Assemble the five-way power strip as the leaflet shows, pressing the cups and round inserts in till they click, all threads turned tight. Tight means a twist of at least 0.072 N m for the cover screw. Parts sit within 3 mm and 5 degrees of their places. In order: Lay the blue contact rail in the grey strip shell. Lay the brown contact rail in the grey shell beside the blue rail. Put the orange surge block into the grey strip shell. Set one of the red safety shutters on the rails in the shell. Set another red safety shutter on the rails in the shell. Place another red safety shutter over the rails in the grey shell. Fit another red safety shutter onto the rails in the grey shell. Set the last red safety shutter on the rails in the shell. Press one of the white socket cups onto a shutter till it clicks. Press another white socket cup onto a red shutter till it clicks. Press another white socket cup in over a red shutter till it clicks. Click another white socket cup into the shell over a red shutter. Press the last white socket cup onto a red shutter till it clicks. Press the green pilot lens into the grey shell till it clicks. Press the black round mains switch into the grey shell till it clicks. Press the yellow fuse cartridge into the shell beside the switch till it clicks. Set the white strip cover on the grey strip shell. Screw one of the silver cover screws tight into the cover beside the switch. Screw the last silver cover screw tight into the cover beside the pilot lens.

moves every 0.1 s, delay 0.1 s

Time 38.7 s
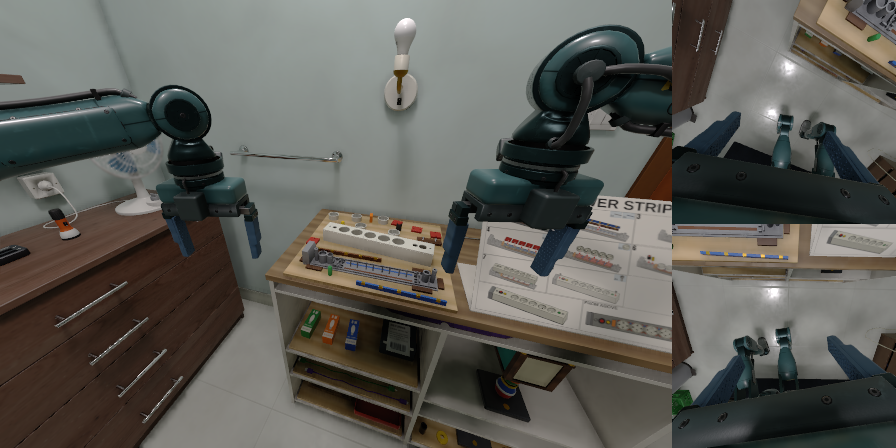C529 R553550306501600500600499495110e614507265 L451557328500600501600500495110e391516284 E503529

hold
R500498500 L500498500
R500494500e500494500 L500494500e500494500
R500488500e500488500 L500488500e500488500
R500483500e500482500 L500483500e500482500
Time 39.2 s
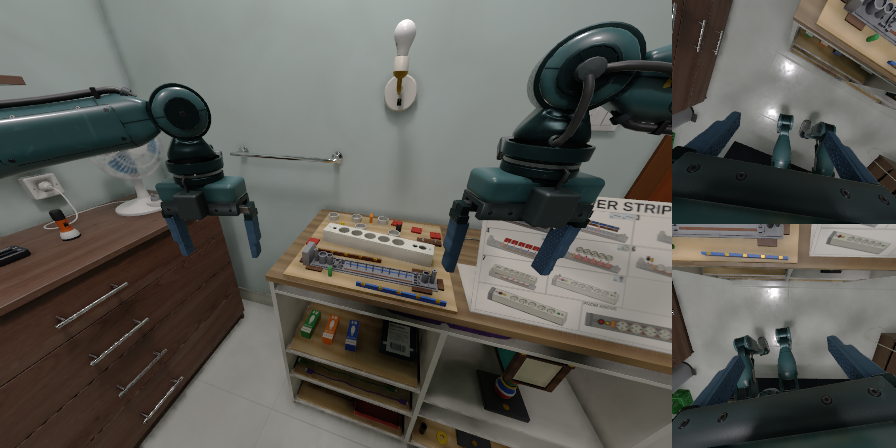C529 R553550306501600500600499495110e614508265 L451557328500600500600500495110e391517284 E503529

R500478500e500479500 L500478500e500479500
R500474500e499477500 L500474500e501477500
R500474500e499477500 L500474500e501477500
R500478500e500479500 L500478500e500479500
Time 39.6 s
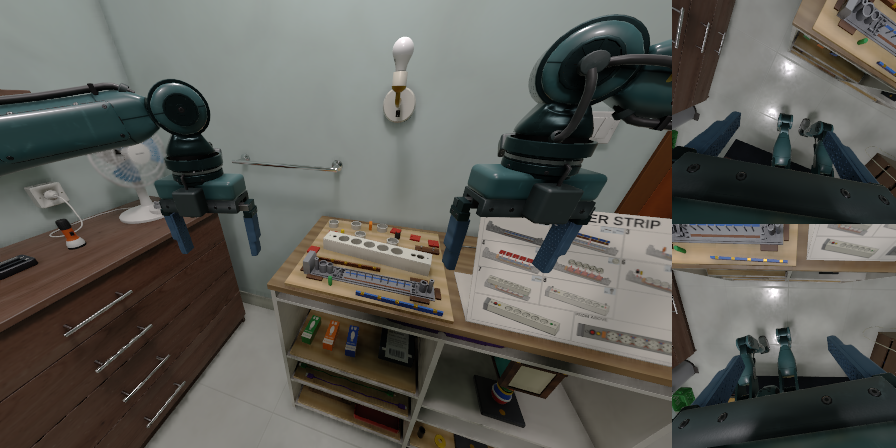C529 R553548306501600500600499495110e614508265 L451556328500600501600500495110e391517284 E503529

R500479500e500479500 L500479500e500479500
R500480500e500479500 L500480500e500479500
R500481500e500480500 L500481500e500480500
R500480500e500480500 L500480500e500480500
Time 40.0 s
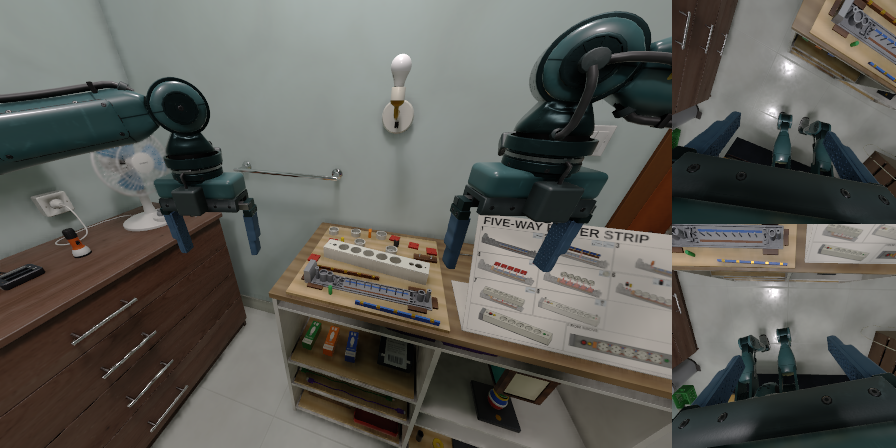C529 R553548306501600500600499495110e613508265 L451556328500600501600500495110e391517284 E503529

R500481500e500481500 L500481500e500481500
R500482500e500481500 L500482500e500481500
R500481500e500481500 L500481500e500481500
R500480500e500480500 L500480500e500480500
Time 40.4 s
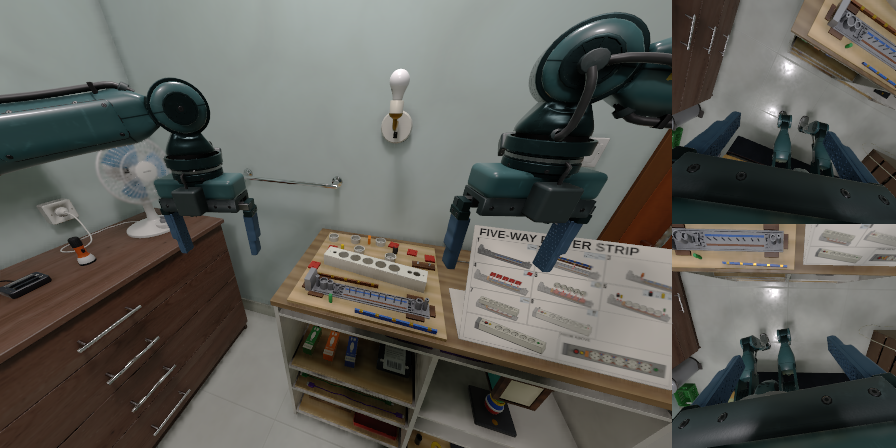C529 R553548306501600500600499495110e613508265 L451556328500600501600500495110e391516284 E503529

R500481500e500480500 L500481500e500480500
R500481500e500480500 L500481500e500480500
R500479500e500480500 L500480500e500480500
R500480500e500480500 L500480500e500480500
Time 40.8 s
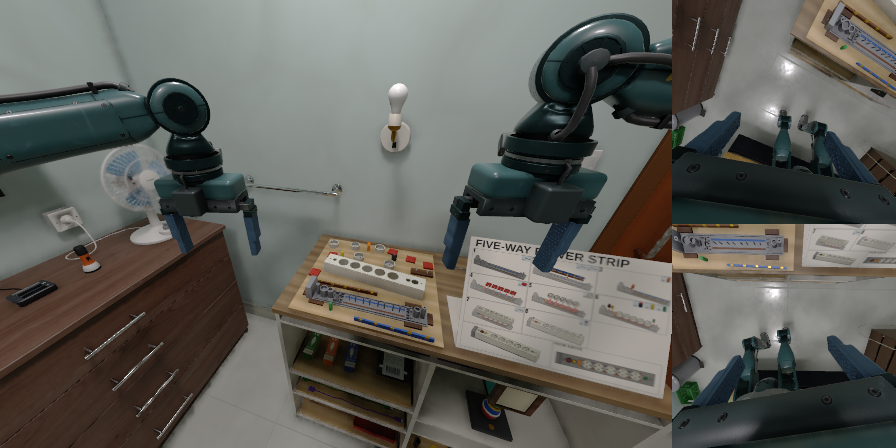C529 R553548306501600500600499496110e613508265 L451556328500600501600500495110e391516284 E503529

R500482500e500481500 L500481500e500481500
R500485500e501482500 L500485500e499483500
R500490500e501486501 L500490500e499486500
R500496500
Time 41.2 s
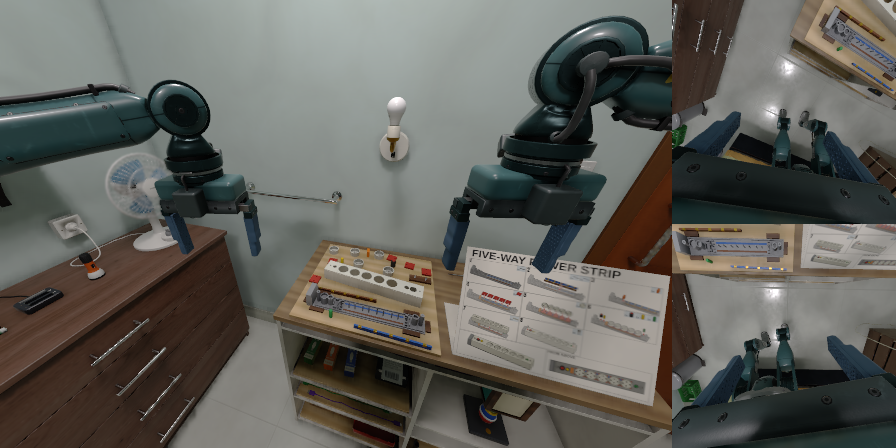C529 R553549306501600500600499496110e614508265 L451557328500600501600500495110e391517284 E503529

hold
hold
hold
hold
hold
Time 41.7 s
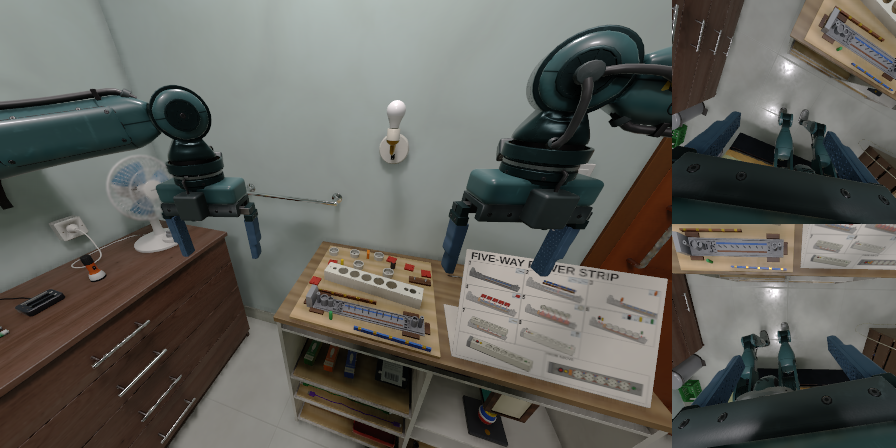C529 R553550306501600500600499495110e614507265 L451557328500600501600500495110e391516284 E503529

B502501495
B505501487
B509502476
B512503467
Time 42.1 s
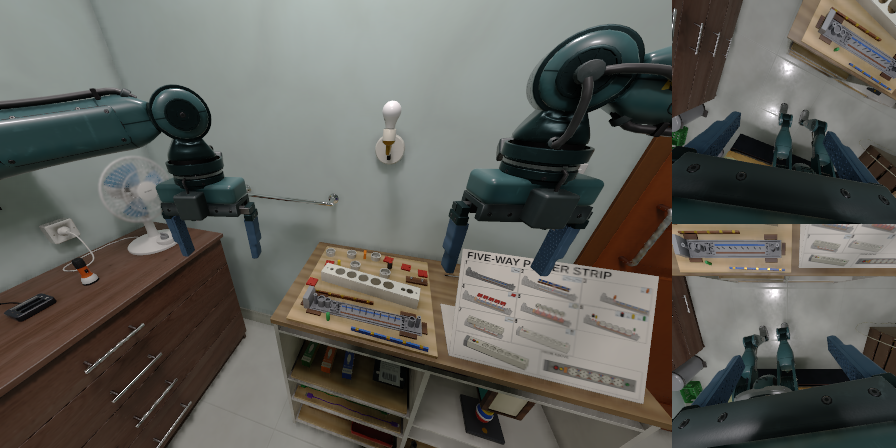C528 R553550306501600500600499495110e614507266 L451557328500600501600500495110e391516283 E503529

B516505458
B519505450
B522506442
B524506436
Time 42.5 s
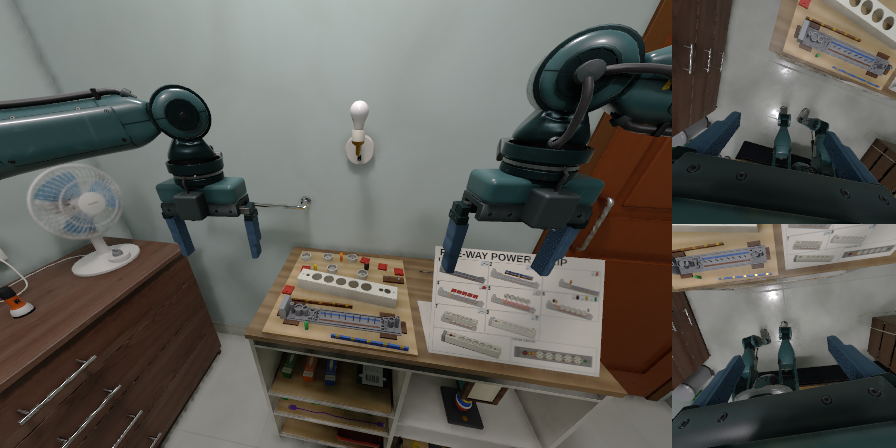C528 R553550306501600500600499495110e613507267 L451557328500600501600500495110e390516281 E503529

B527507430
B528507426
B529507423
B530507420
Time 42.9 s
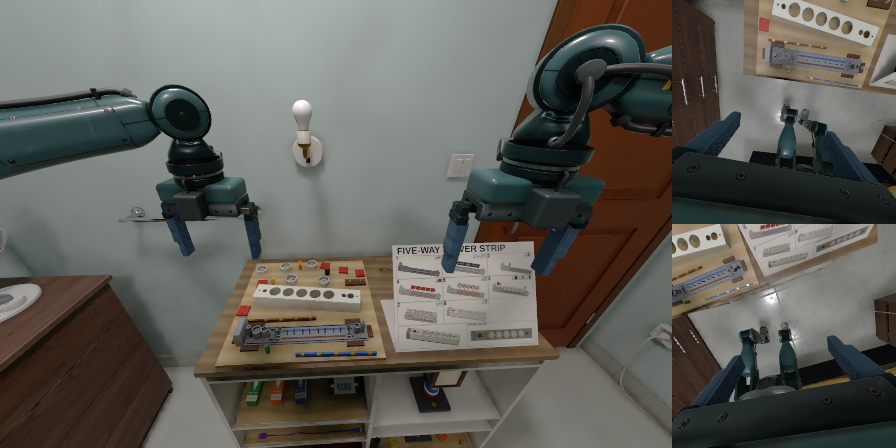C529 R553550306501600500600499495110e613507267 L451557328500600500600500495110e390516279 E503529

B531507419
B531507419
B530507421
B529506423
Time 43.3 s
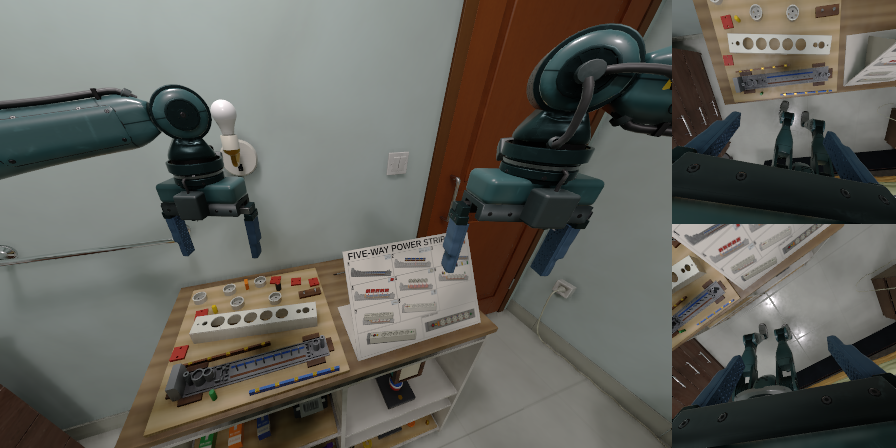C529 R553550306501600500600499495110e613507267 L451557328500600500600500495110e390516279 E503529

B528506427
B527506430
B524506436
B521506443
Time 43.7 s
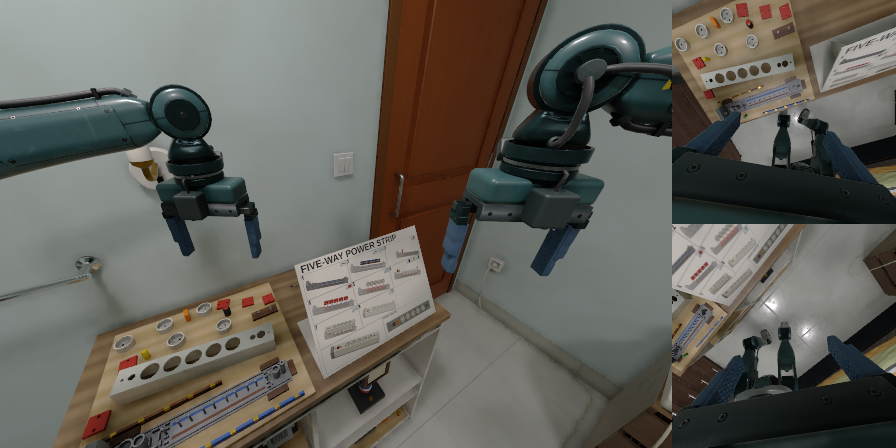C529 R553550306500600500600500495110e613507266 L451557328500600500600500495110e390516280 E503529

B519505450
B516504459
B512503468
B508503477
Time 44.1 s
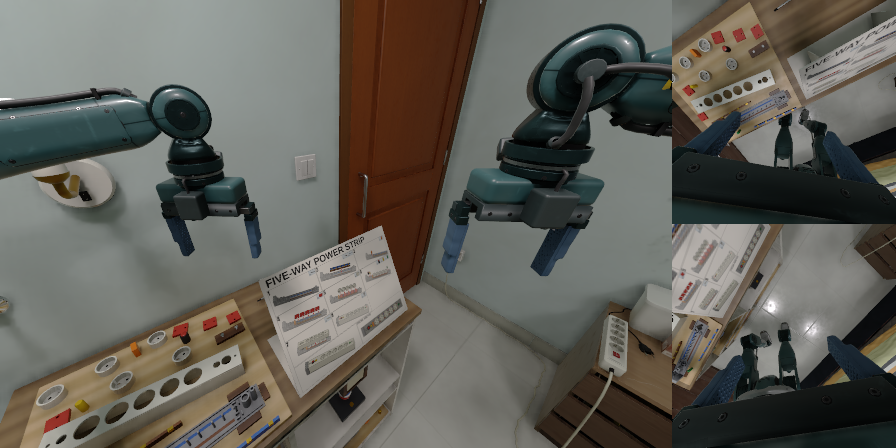C529 R553550306500600500600500495110e614507265 L451557328500600500600500495110e391516284 E503529

B504502487
hold
hold
hold
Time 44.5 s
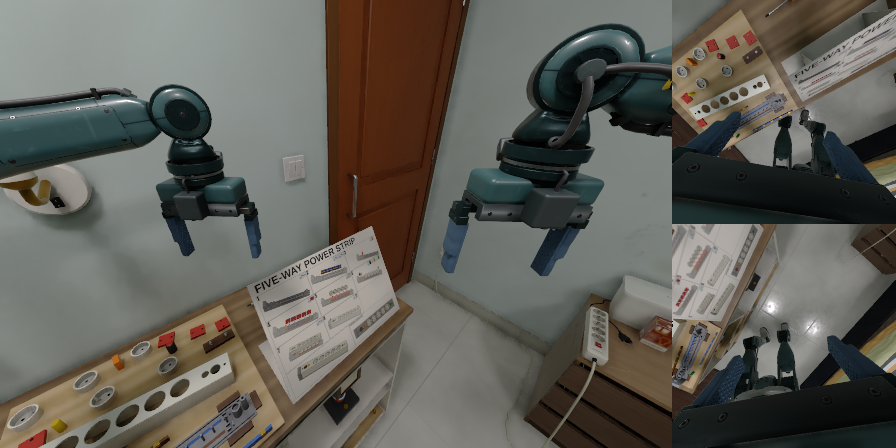C529 R553550306501600500600499495110e614507265 L451557328500600500600500495110e391516284 E503529

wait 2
E505502
E525509
E557520
E591533
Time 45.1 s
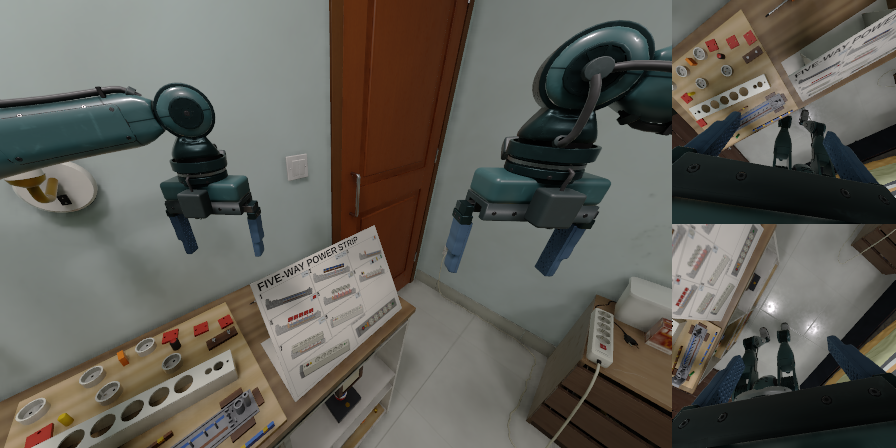C529 R555550305501600500600499493110e615507262 L453557330500600501600500493110e393516287 E504529

E615541
E623545
E614541
E590532
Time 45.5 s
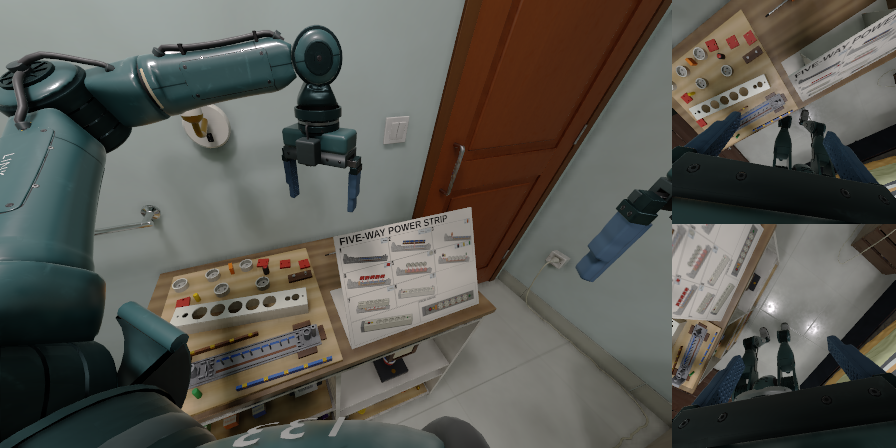C538 R583546276500600499588499452110e620503212 L501553341500600501588500452110e428512327 E529538

E555520
hold
hold
hold
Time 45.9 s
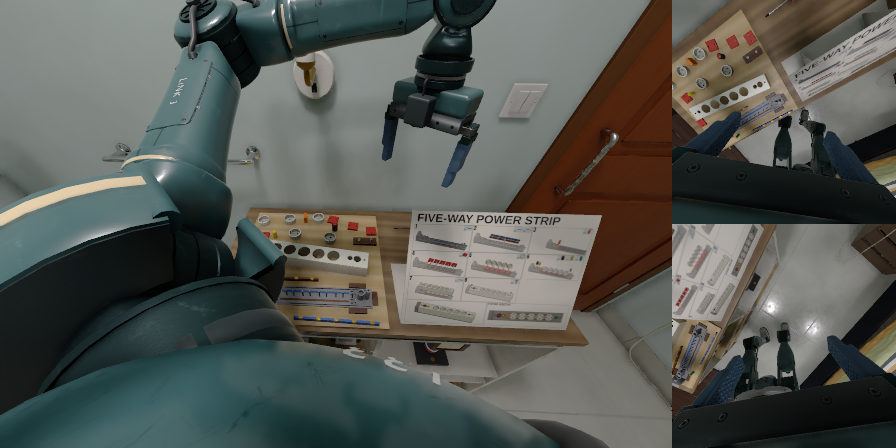C544 R594543249500600499569499427110e609501177 L536551336500600500569500427110e462509345 E547544

hold
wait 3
L499502500
L496506501498499499500
L491512503497497499500e488515505
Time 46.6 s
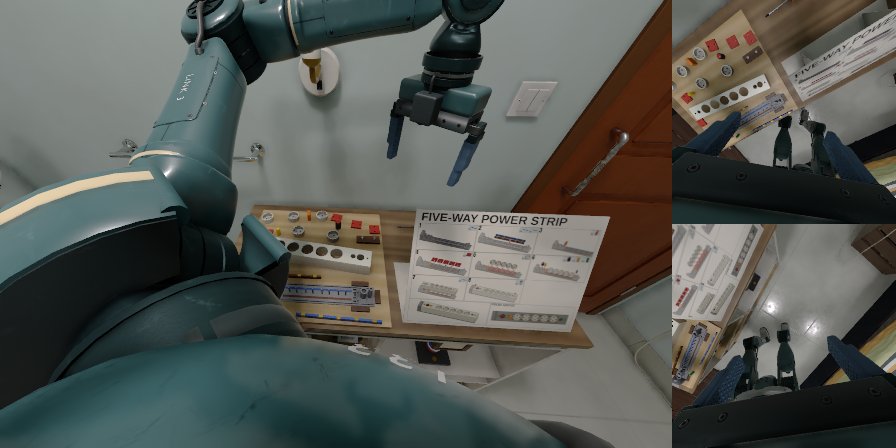C545 R594543248500600499568499427110e609501176 L537551336500600500568500427110e463509346 E547545

L486518504496496498500e482523507
L481523505495495497500e476528506
L476526506494493497500e469532504
L471529506494491498500e463532500
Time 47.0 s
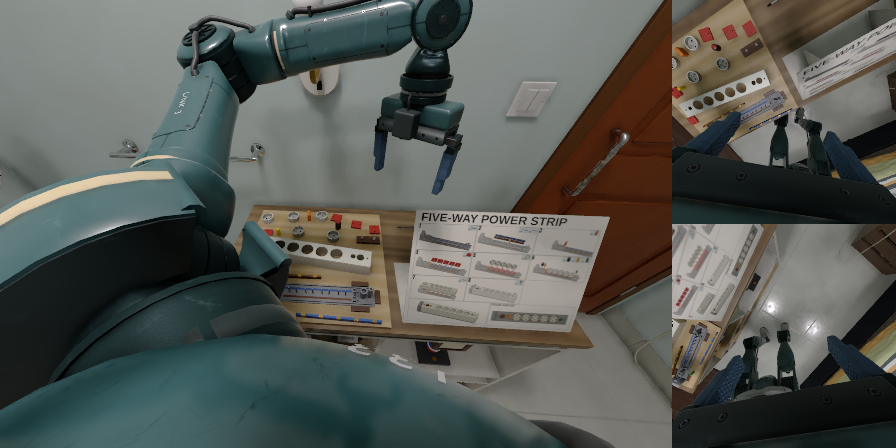C545 R594543249500600499568499427110e609501176 L531558337504600495572494431110e456518348 E547545

L466530505495489498500e458530495
L462530505496488498500e455529490
L458528504498487499500e453526485
L454527503500486501500e452520480
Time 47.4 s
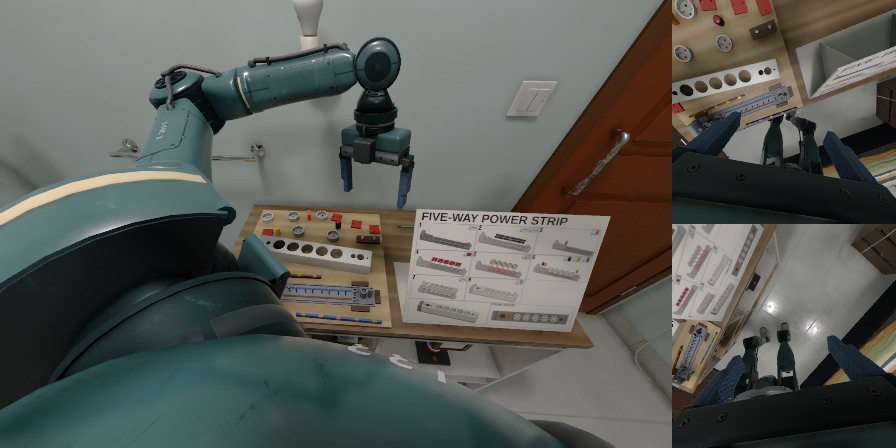C545 R594543248500600499568499427110e609501176 L517571340509599488581486443110e438531346 E547545

L453523501501486502500e455512476
L455519500502486503500
L457515499504487504500
Re501500500 L460511498504490506500e469494474
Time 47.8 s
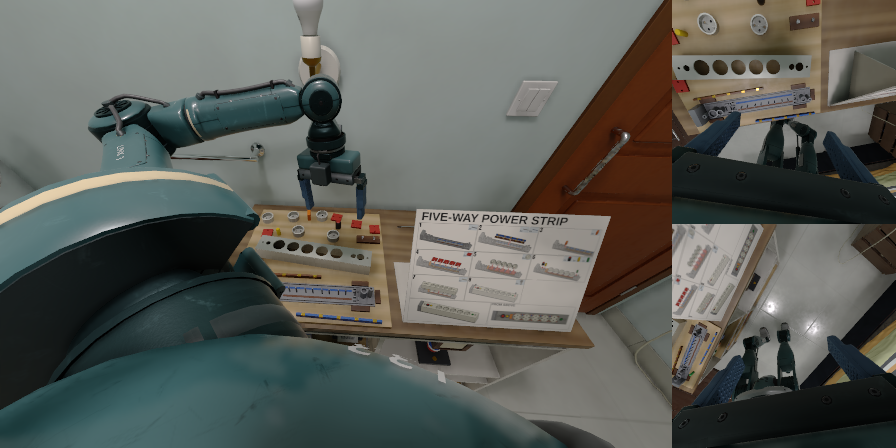C545 R594543248500600499568499427110e609501176 L497581340509599491592488462110e418537336 E547545

L465507497504492506500e476489476
L470505497504493506500e480487479
L478503498504494504500
L487501499502497503500
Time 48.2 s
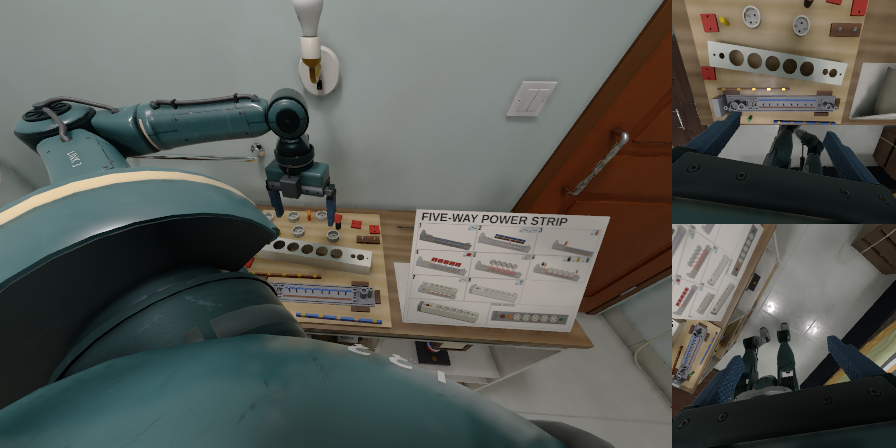C545 R594543248500600499568499427110e609501176 L482585340502600498597497474110e407534325 E547545

L494501500
L498501500
hold
hold
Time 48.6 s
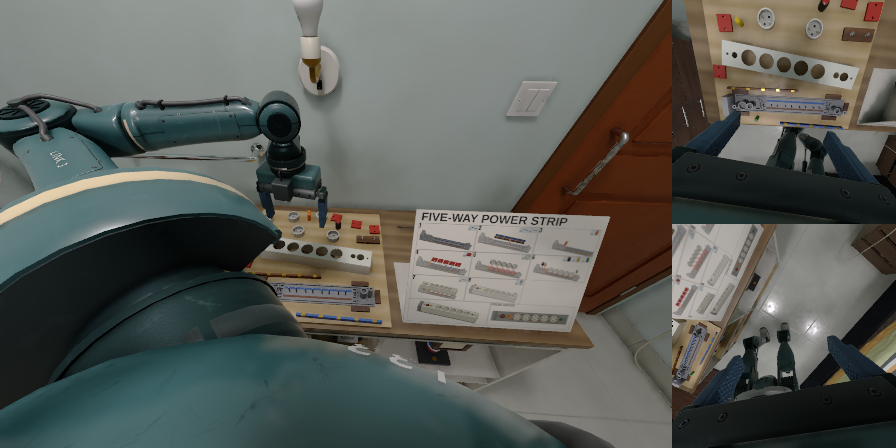C545 R594543248500600499568499427110e609501176 L478585339500600500597500477110e405533323 E547545

L501500499500501500460
L505502494500507500460
L509505489500515500460
L513515484500522500460
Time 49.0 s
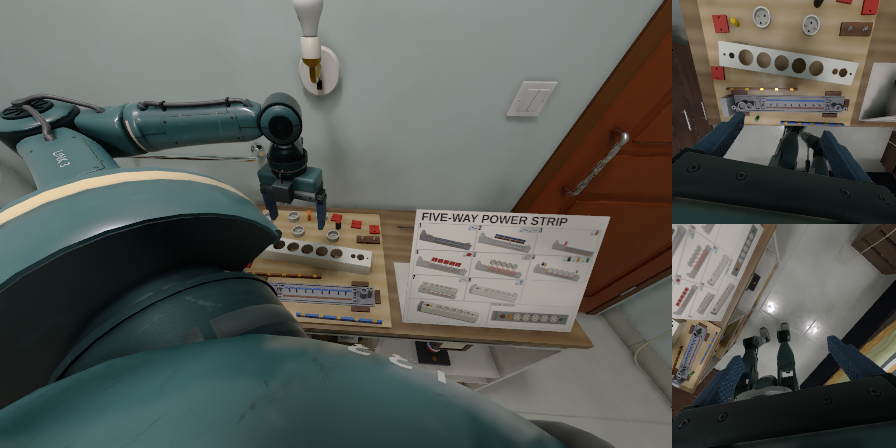C545 R594543248500600499568499427110e609501176 L480586338500600500595500470096e405533324 E547545

L516524481500527499460
L517530480500529499460
L517533479500529500460
L517536478500529500460
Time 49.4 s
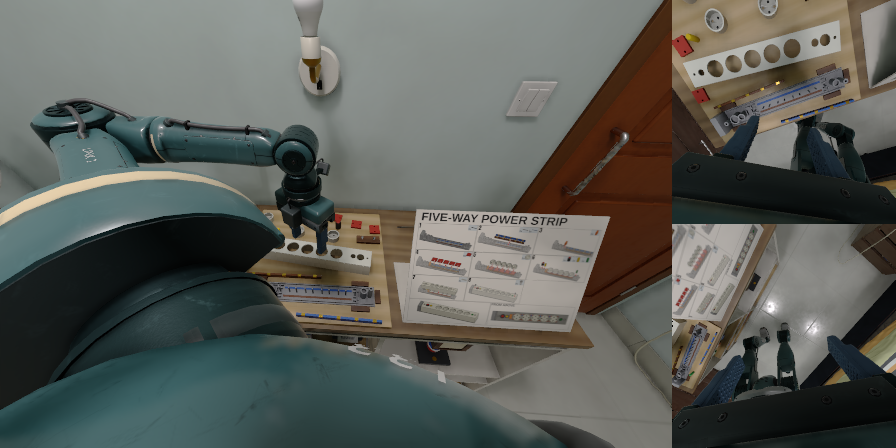C545 R594543248500600499568499427110e609501177 L486597330500600500576500435060e410535329 E547545

L517535479500528499467
L517536479500528499500
L516536480500527500500
L516538480500527500500
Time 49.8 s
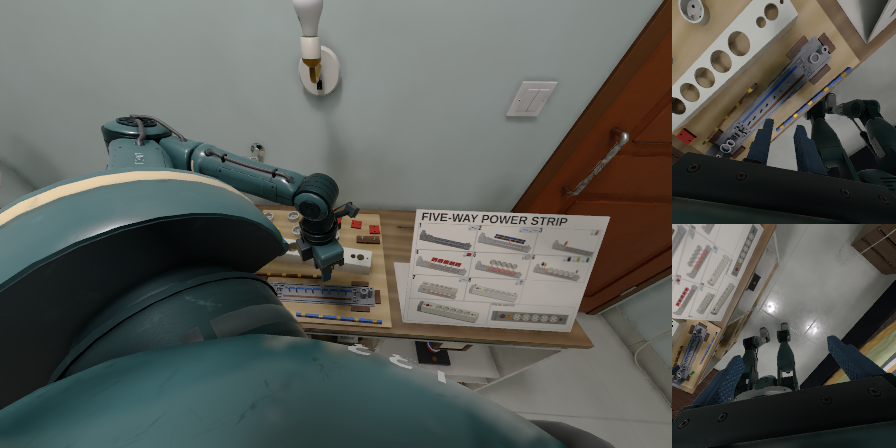C545 R594543248500600499568499427110e609501177 L494613320500600501542500409024e420543337 E547545

L516537481500527500500
L515536482500525499500e528524509
L513534484500522499500
L509528489500516500500
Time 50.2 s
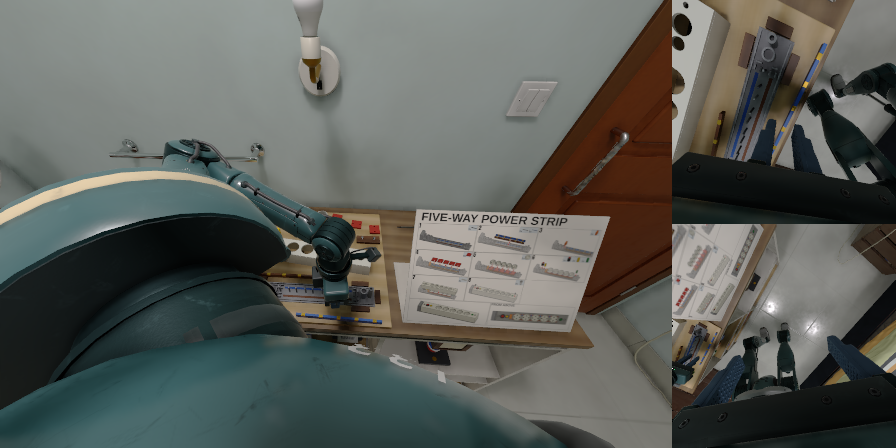C545 R594543248500600499568499427110e609501176 L500629312501600500505500400022e432554342 E547545

L506521492500510500500
L503511496500505500500
hold
hold
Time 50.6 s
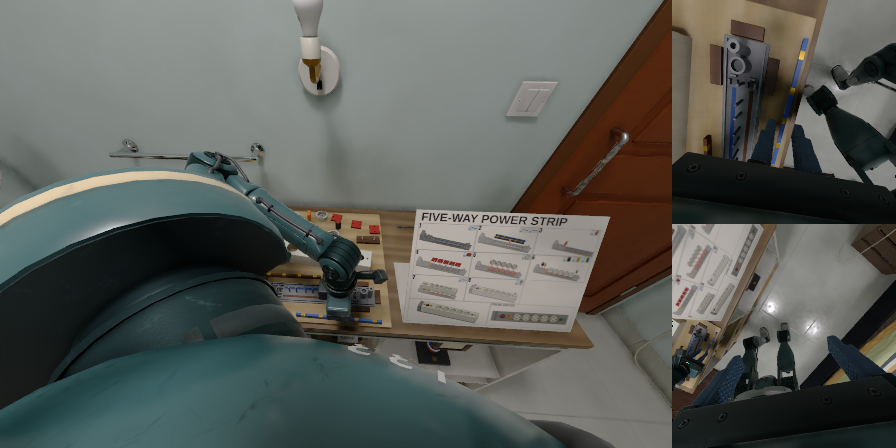C545 R594543248500600499568499427110e609501176 L502636310500600501491501400022e438561343 E547545

hold
L499509500
L498517499
L499519499
L499515500
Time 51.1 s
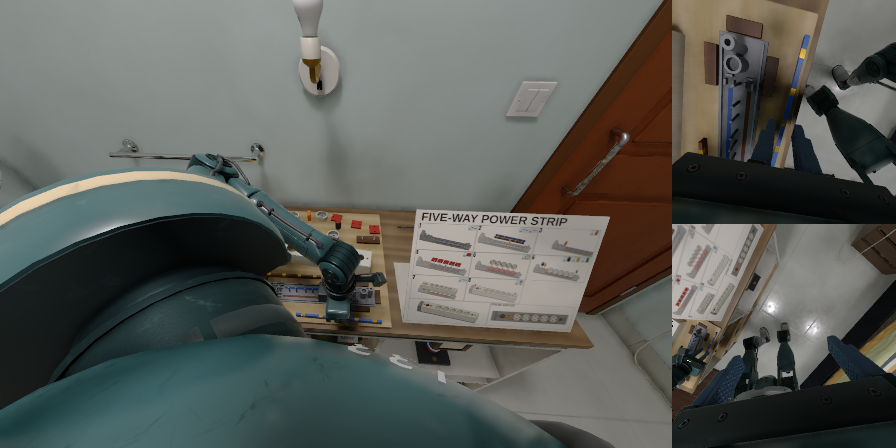C545 R594543248500600499568499427110e609501176 L502640309501600500491500400022e438562343 E547545

L500509500
L500504500500501500500
hold
L500501500
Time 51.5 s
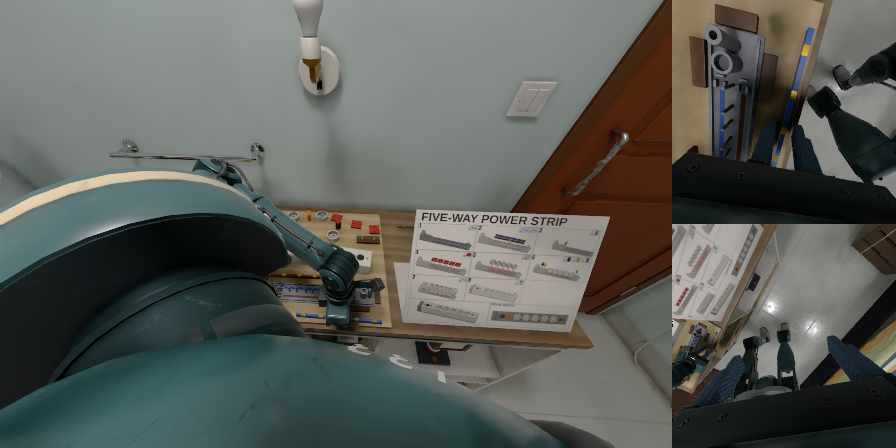C545 R594543248500600499568499427110e609501176 L502644309500600500491500400022e439564342 E547545

L500500500500500500478
L500500500
hold
hold
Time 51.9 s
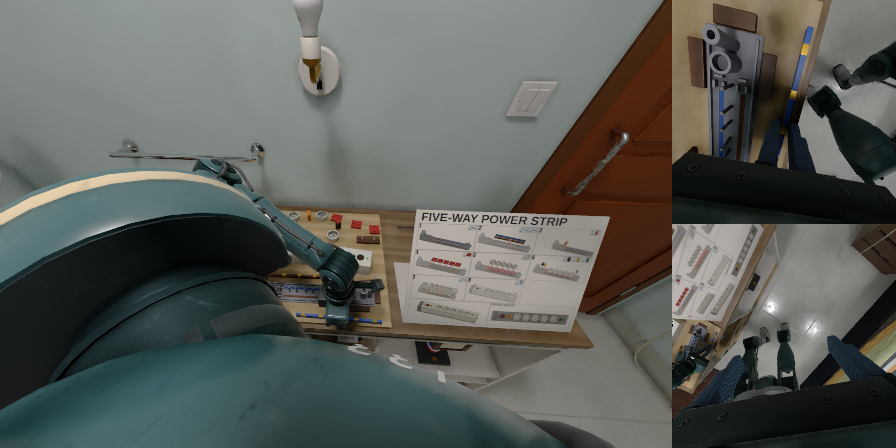C545 R594543248500600499568499427110e609501176 L502644309500600500491500400008e439564342 E547545

hold
hold
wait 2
L499490501
L498479504
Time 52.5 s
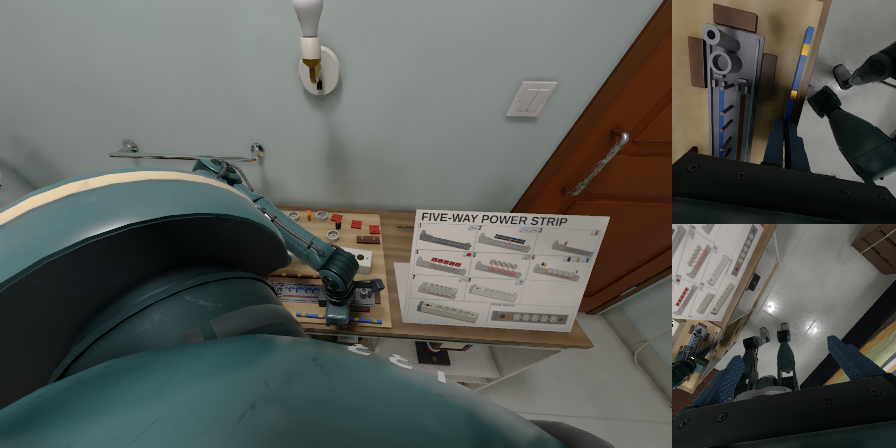C545 R594543248500600499568499427110e609501176 L502644309500600500491500400005e439564342 E547545

L492471512500499500500
L485469521
L479475531500499500500
L475485537500498500500
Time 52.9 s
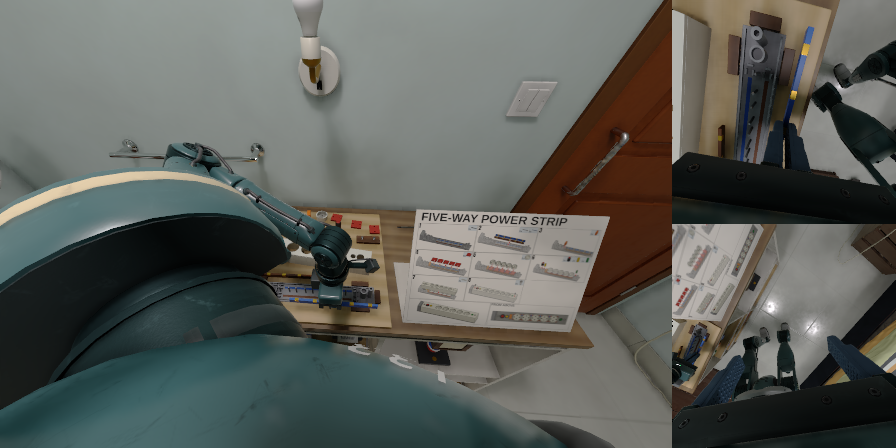C545 R594543248500600499568499427110e609501176 L497632316501600500492500400005e432556342 E547545

L475500536
L479513529
L488519517500499501500
L495518508
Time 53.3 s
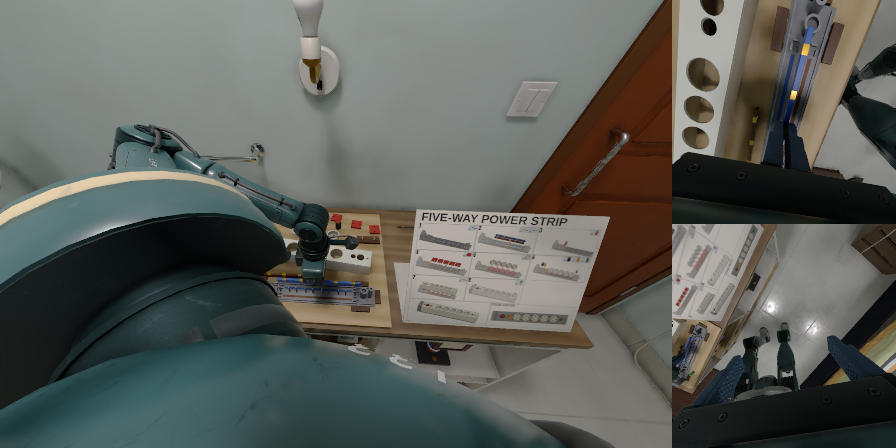C545 R594543248500600499568499427110e609501176 L488633330501600500494500400005e420546337 E547545

L499512501
L500505500
hold
hold
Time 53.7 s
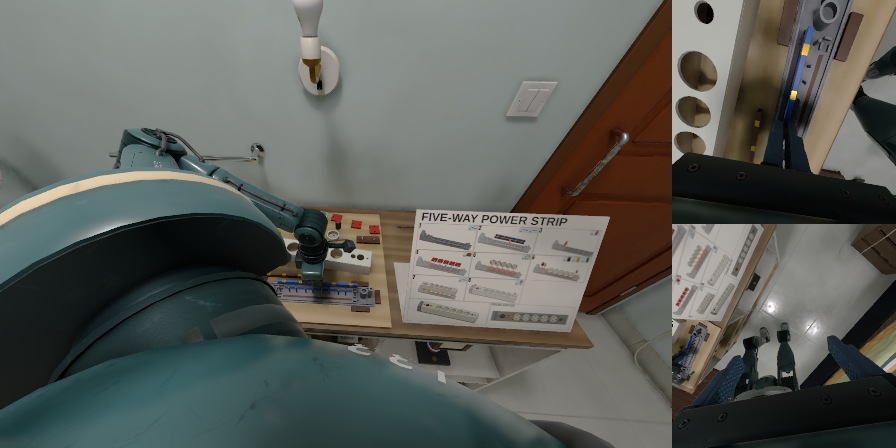C545 R594543248500600499568499427110e609501176 L487638331500600500494500400005e421547337 E547545

hold
L500502499
L500505499
L500506500
L500506500
L500506500
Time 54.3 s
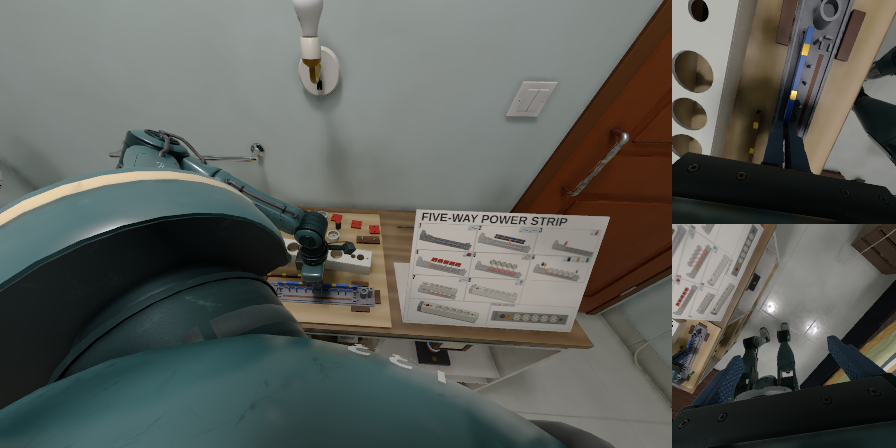C545 R594543248500600499568499427110e609501176 L487639330500600500494500400005e422548338 E547545

L501505500
L501505500
L500506500
L500506500
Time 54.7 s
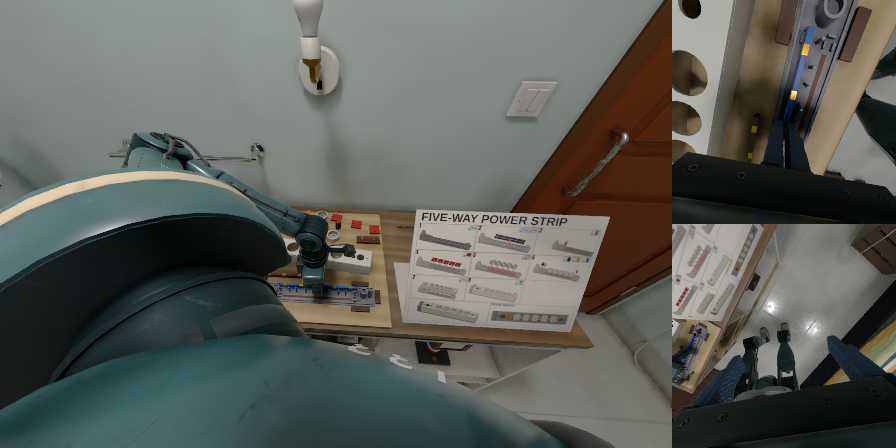C545 R594543248500600499568499427110e609501176 L488642330500600500494500400005e423549338 E547545

L500504500
hold
hold
L499500500500500500510
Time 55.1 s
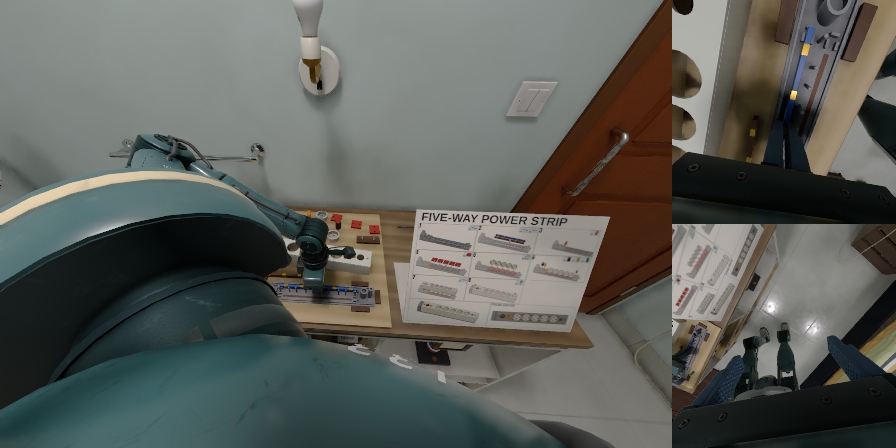C545 R594543248500600499568499427110e609501176 L488643330500600500494500400005e423550338 E547545

L499500500500500500509
hold
hold
L500498500
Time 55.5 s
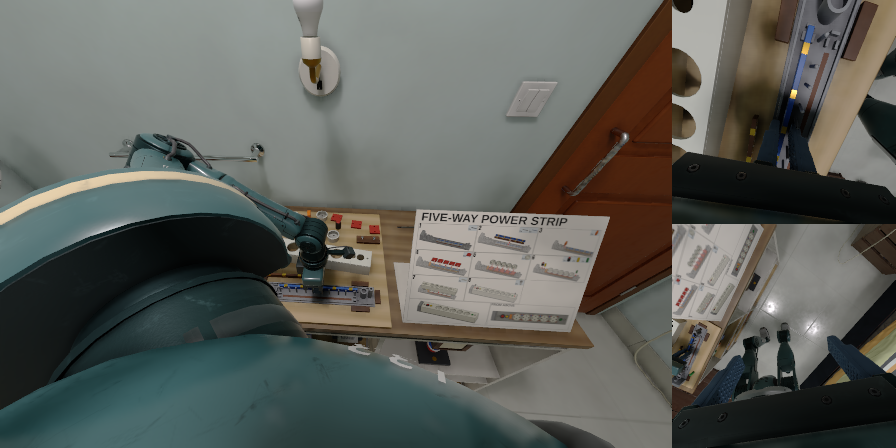C545 R594543248500600499568499427110e609501176 L487643331500600500494500400014e423550338 E547545

L501487500
L497475502
L480474509
L462481516
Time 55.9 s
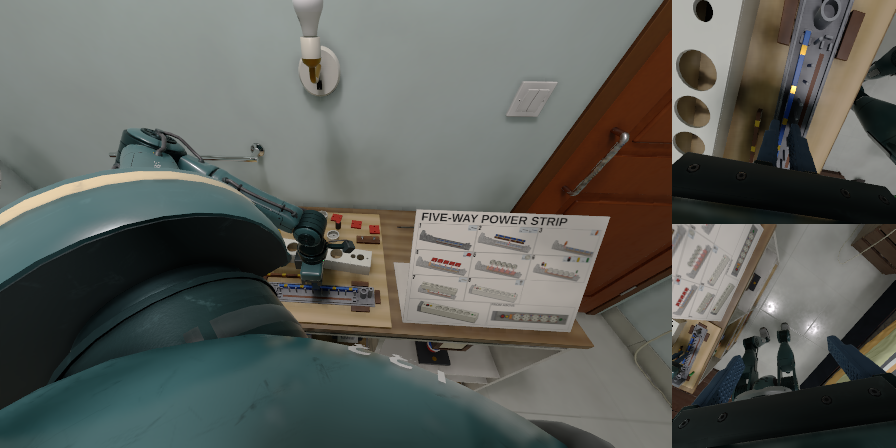C545 R594543248500600499568499427110e609501176 L486636331500600500494500400014e421547337 E547545

L452492520500499500500
L451501520
L462507516e484485483
L474509511
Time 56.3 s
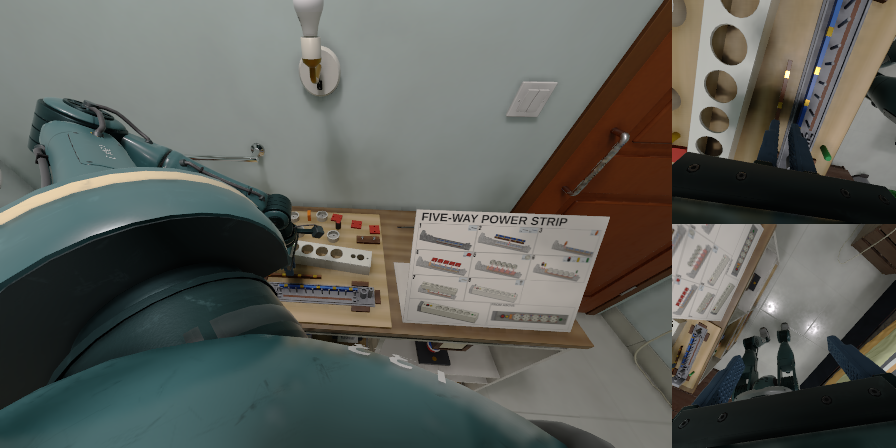C545 R594543248500600499568499427110e609501176 L466634339500600500495500400014e409534328 E547545

L487506506
hold
hold
L501500500
hold
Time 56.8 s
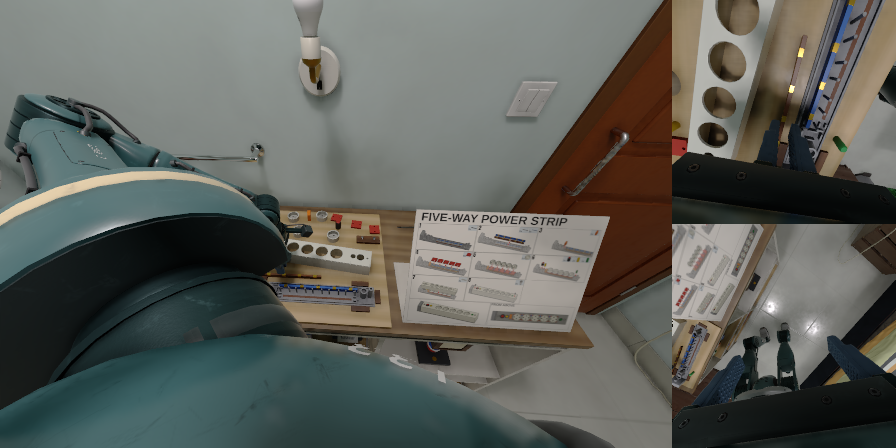C545 R594543248500600499568499427110e609501176 L462636341500600500495500400014e407532325 E547545

hold
L500509500
L500518500
L500520501
L500516500
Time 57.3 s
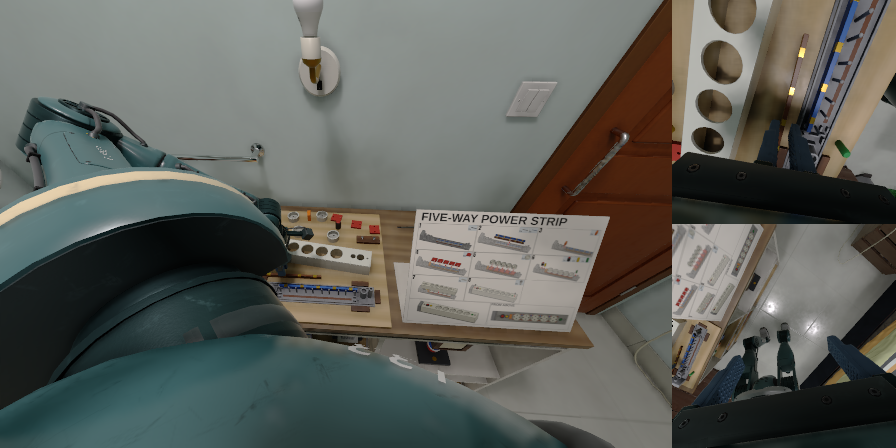C545 R594543248500600499568499427110e609501176 L462640342500600500495500400014e408534327 E547545

L500510500
L500505500
hold
hold
